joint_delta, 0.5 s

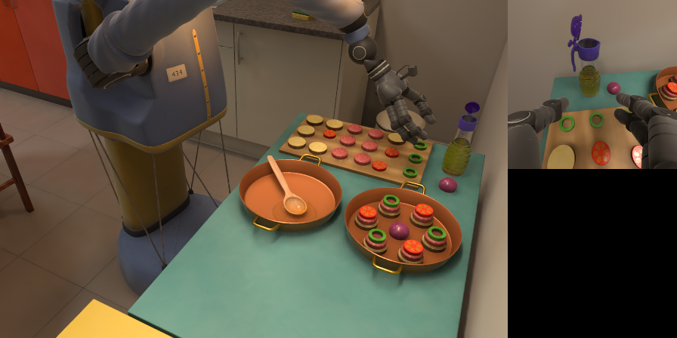R joints 128 -2 -119 103 -61 -18 -77, 842 204 115, 75 7 -66, 5 -100 -4, 79, tips 0 -52 177, 15 50 178, -15 50 178. Torso joints 446. Base. Camera 1137 -894 729, -51 63 -59, 78 62 0

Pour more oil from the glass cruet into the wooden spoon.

R481476467480524425472501t500500500i500500500m500501500 T501 B500500500
